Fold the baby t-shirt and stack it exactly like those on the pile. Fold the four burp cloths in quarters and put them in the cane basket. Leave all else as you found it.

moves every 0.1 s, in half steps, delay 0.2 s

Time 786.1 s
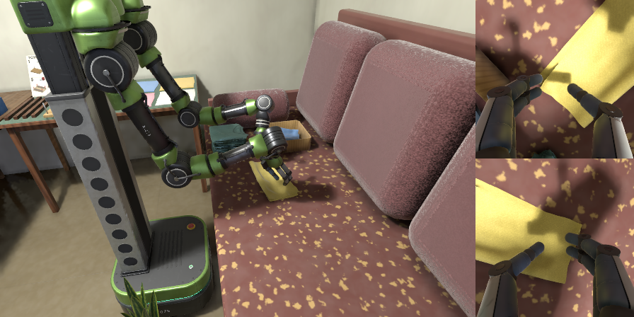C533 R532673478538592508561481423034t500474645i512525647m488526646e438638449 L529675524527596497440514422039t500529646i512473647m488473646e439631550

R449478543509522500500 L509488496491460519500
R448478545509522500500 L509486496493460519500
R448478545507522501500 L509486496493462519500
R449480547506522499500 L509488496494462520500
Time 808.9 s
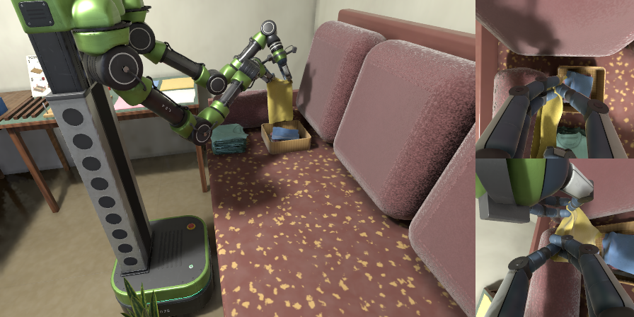C533 R533606594559553561533553422000t500500643i512501646m488509646e452621488 L555611598538591514510511401000t500510644i512499645m488498646e465606581

R498520495 L498522495
hold
R498502496
hold
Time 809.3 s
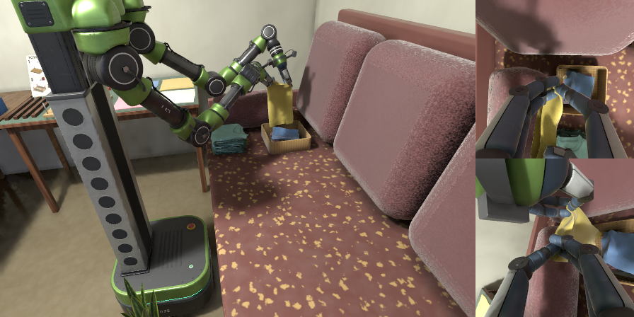C533 R533611594559553561533553422000t500500643i512501646m488509646e451622487 L555616597538591514510511401000t500510644i512499645m488498646e463608580

L499498498
hold
hold
R505506458495500502500 L507506457499500503500
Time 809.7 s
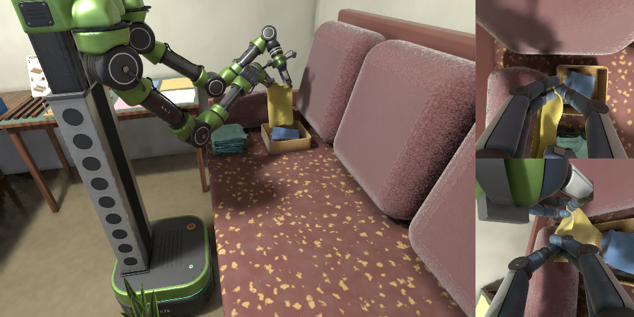C533 R533611594559553561533553422000t500500643i512501646m488509646e451622487 L555616597538591514510511401000t500510644i512499645m488498646e463608580

R513518417487502506500 L517516417496500506500
R522532384482504508500 L524530384493500510500
R524546375478504510500 L526542374491500515500
R523562380473506508500 L524560379491500515500
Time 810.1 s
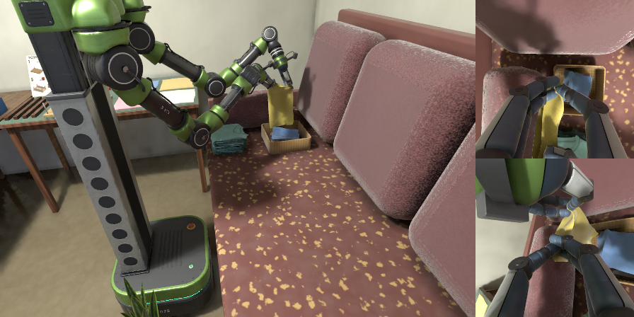C533 R535613587558557558532550419000t500500643i512501646m488509646e451625483 L557617590536592513510510401000t500510644i512499645m488498646e465609576

R519580392467508509500 L519576392490500518500
R516602414464510508500 L517596411490500518500
R512610433465510509500 L513604431491502515500
R507586457475508507500 L506580455493502510500
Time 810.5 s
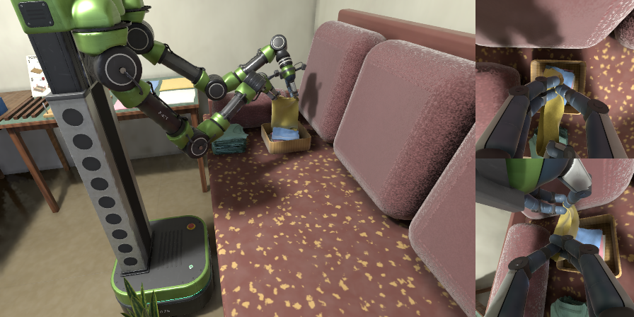C533 R538624568557567547527538412000t500500643i512501646m488509646e449628476 L561628571527596508509506401000t500510644i512499645m488498646e466609568

L501546478
R499516492494502501500
L498502496500500500500
hold
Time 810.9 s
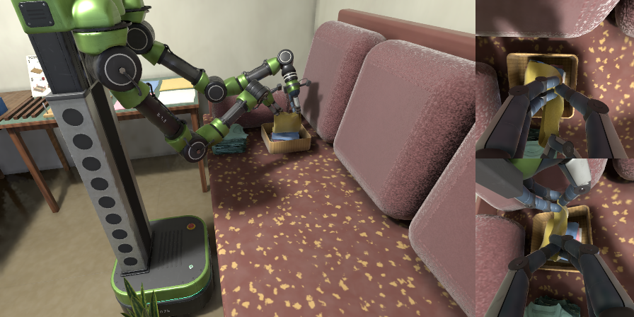C533 R540637561556575535522527406000t500500643i512501646m488509646e448629474 L562640564522597505508503400000t500510644i512499645m488498646e466610566

L499498498
hold
hold
R497508508498502501500 L496506506500502500500
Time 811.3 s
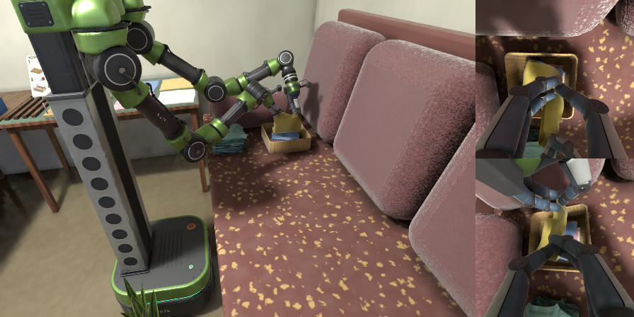C533 R540638561556575534522527406000t500500643i512501646m488509646e448629474 L562640564522597505508503400000t500510644i512499645m488498646e466609566

R497516517496506502500 L497516512501504502500
R495524524495508502500 L496524520501506502500
R497526528495510502500 L496526521501508502500
R497528528495510502500 L496526521501508502500
R495530528494508501500 L496526521503508501500
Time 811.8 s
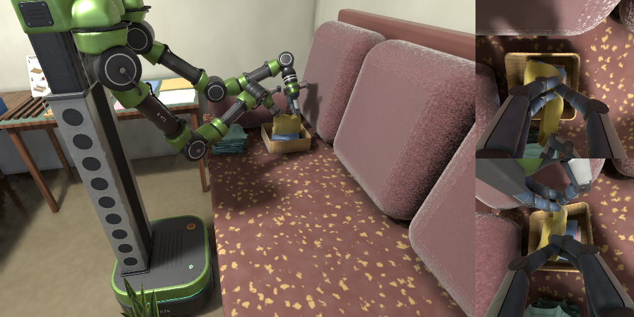C533 R540641563557576531519525405000t500500643i512501646m488509646e448629477 L562643566521598505506504400000t500510644i512499645m488498646e466609567

R495528527494508501500 L497526519503508501500
R495528528495510502500 L496528521503508501500
R496528530495512502500 L497528523501508502500
R498530534495512502500 L498530525502510504500
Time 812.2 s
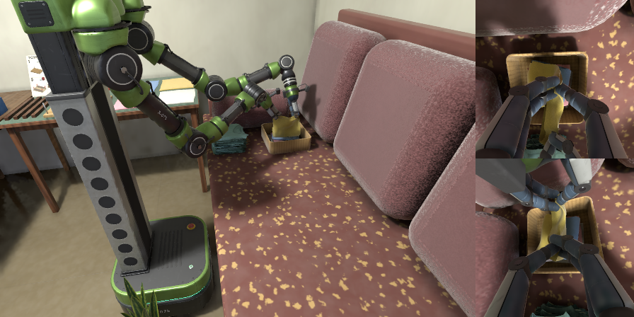C533 R539646568557578526514522403000t500500643i512501646m488509646e448627480 L562648570520598505501505400000t500510644i512499645m488498646e466609569

R499530536493512503500 L501530526502510504500
R499528538495514502500 L501530526502512504500
R499530538495514504500 L501530526502512504500
R499530538495514504500 L499530527503512503500
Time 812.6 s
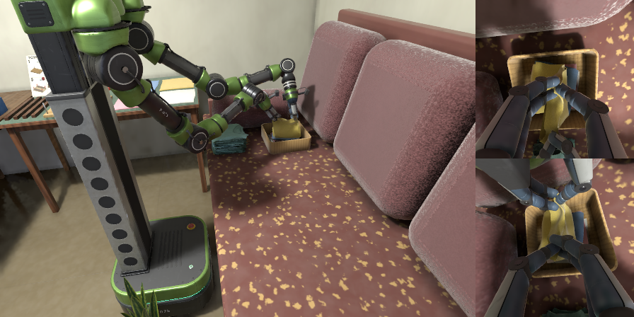C533 R539651574557580519507518402000t500500643i512501646m488509646e449624485 L562653574519598504496505400000t500510644i512499645m488498646e468606571

R500530535495512502500 L501528526503510503500
R501528532496510502500 L500530524501510502500
R501528530496510500500 L501528522500510500500
R500526529498510501500 L500528520500510500500
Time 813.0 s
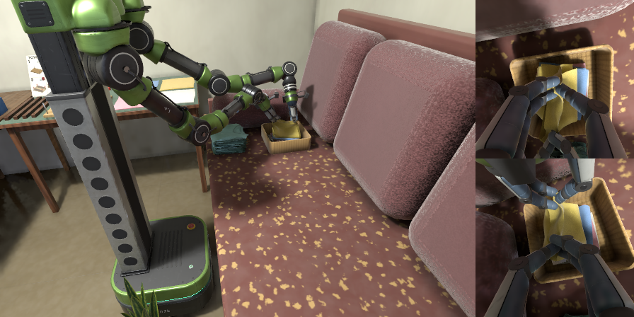C533 R540656580557582512499515401000t500500643i512501646m488509646e451620491 L562658579517598504489506401000t500510644i512499645m488498646e470602573

R500518520 L499520513
R500510509500504500500
hold
hold
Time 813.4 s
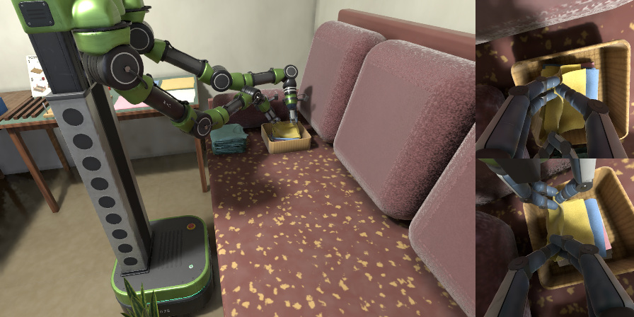C533 R540660584557582508494514401000t500500643i512501646m488509646e452616495 L563663582517598503485506401000t500510644i512499645m488498646e472599575

hold
R497482488502498499500 L496482491
R495468480504498498500 L494468483499498498500
R494456472505496498500 L493456475
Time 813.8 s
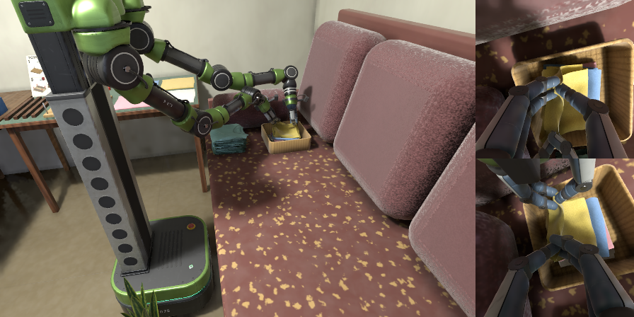C533 R540660584557582508494514401000t500500643i512501646m488509646e452616495 L563663582517598503484506401000t500510644i512499645m488498646e472599575

R495452469505496498500 L494454472499498498500
R495452469505496498500 L494450472497498499500
R495450469505496498500 L496452471497498497500
R496452467506496495500 L494452468
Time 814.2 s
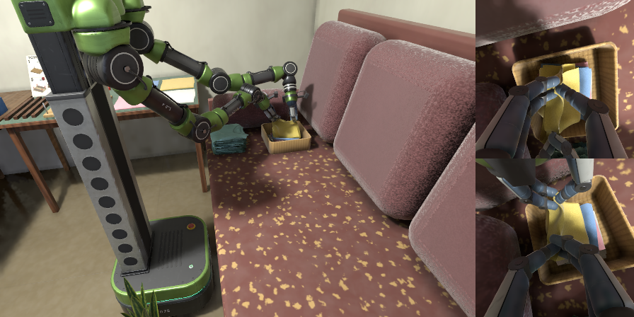C533 R540653580558581512496517402000t500500643i512501646m488509646e450620491 L562656578518598503486506401000t500510644i512499645m488498646e470603573

R493450461506496495500 L494452463498498496500
R494452457506498495500 L493452459498498496500
R493450455507498492500 L492454458498498496500
R493452455507496492500 L492454458498500496500
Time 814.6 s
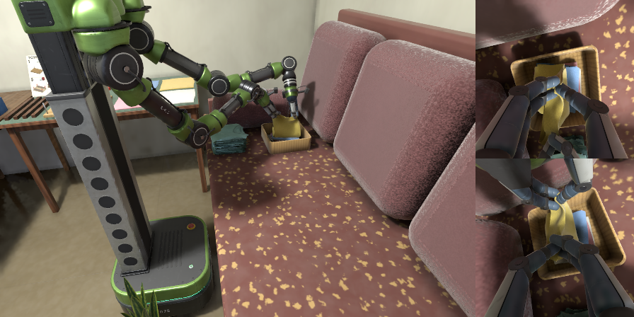C533 R539645575560579516499521402000t500500643i512501646m488509646e448624486 L562648573520598502487504401000t500510644i512499645m488498646e469605571

R492454458507496492500 L493456459498500496500
R493468455505500496500 L493470455
R494486452 L493488450497502499500
R493498450502506499500 L493502446499506498500
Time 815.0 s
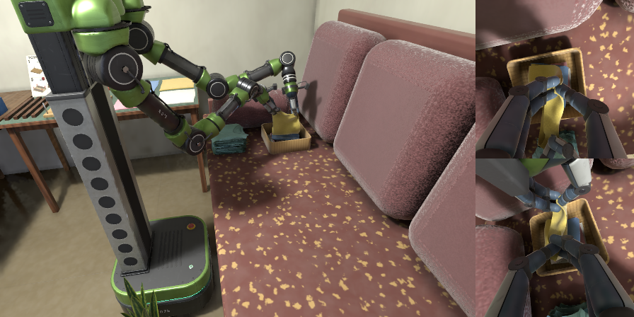C533 R538639568562576520501525403000t500500643i512501646m488509646e446628481 L561642567522598501487504401000t500510644i512499645m488498646e468607568

R493506450500506500500 L493510446500506500500
R495512454498506501500 L494518452498506501500
R495520460496506502500 L494524457
R495524465495506502500 L494530463497504503500
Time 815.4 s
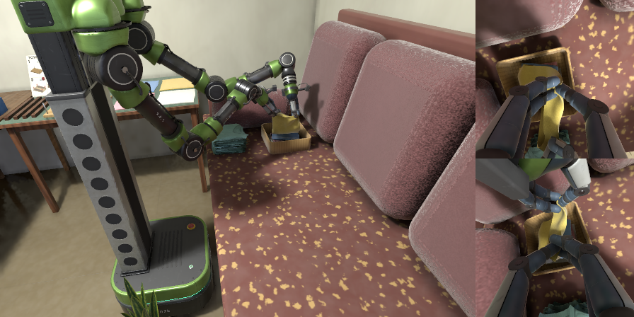C533 R537639560563576518498525403000t500500643i512501646m488509646e443631476 L560643558522598500484503401000t500510644i512499645m488498646e467609564

R495526469495504504500 L495530465
R496518477 L497522475
R499508487498502501500 L497510484498502501500
R498502495 L498502495
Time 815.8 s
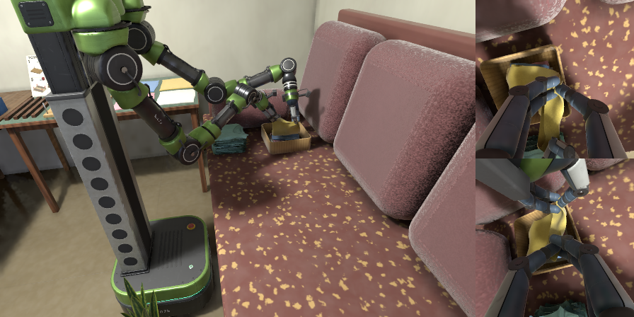C533 R537643555562577515496523403000t500500643i512501646m488509646e442632474 L559648553520598498483502402000t500510644i512499645m488498646e466610562

hold
hold
hold
hold
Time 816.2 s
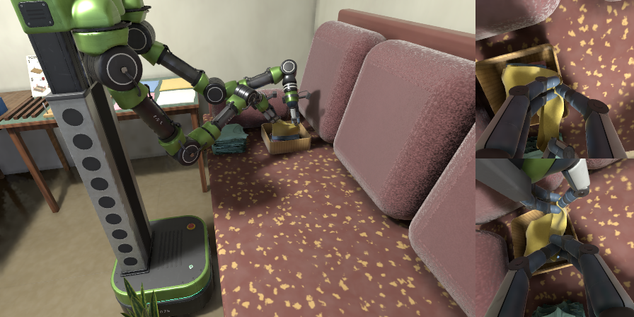C533 R537644555562577514495522403000t500500643i512501646m488509646e441632473 L559648552520598497482501402000t500510644i512499645m488498646e466610562

R500510500 L498512501
R501520502 L499524503
R499530503 L500536504
R501534506 L501540506
R499534513498500501500 L499536513502500499500
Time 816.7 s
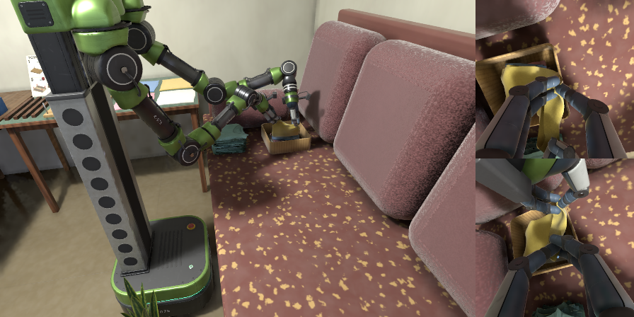C533 R537646555562577514495522403000t500500643i512501646m488509646e441633473 L559651552520598497482501402000t500510644i512499645m488498646e466610562

R501532522 L500532520503500501500
R500530529498500501500 L502528523
R500530533498500501500 L503526525503500503500
R500526535497502499500 L502522530
